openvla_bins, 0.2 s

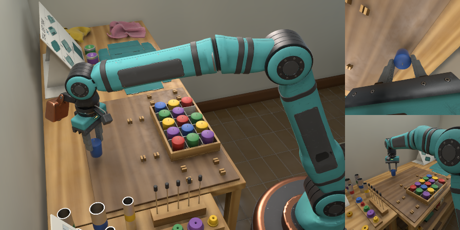R -245 85 1121, 1 80 60, -46 54 -70, 42. Camera 827, -1 -80 -60

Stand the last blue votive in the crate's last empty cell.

146 104 126 128 128 128 90
